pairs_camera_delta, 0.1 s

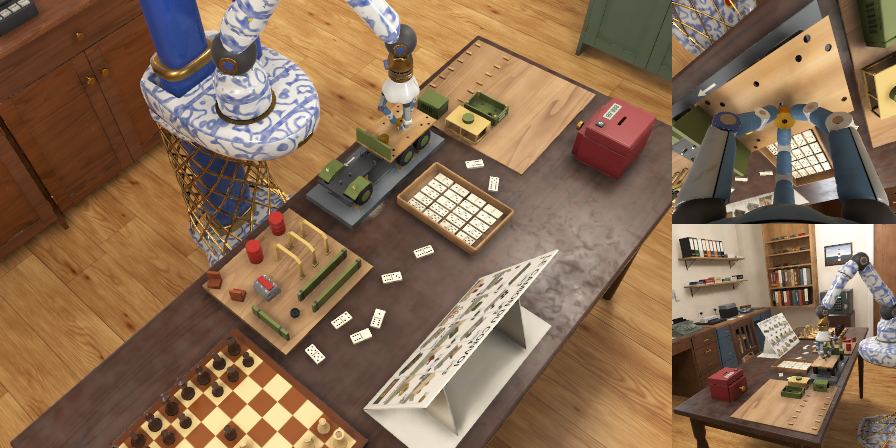R 167 -268 1774, 7 60 79, 97 13 -19, 19, tips 0 -17 146, 15 8 146, -16 9 146. Base. Camera 1398, -6 -59 -80

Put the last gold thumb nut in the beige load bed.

position x=-3 y=-1 z=+3 grip=-15 thumb thumb_x=+0 thumb_y=+8 thumb_z=-4 index index_x=-9 index_y=-5 index_z=-4 middle middle_x=+11 middle_y=-7 middle_z=-6 | base forward=+0 left=+0 turn_left=+0.0
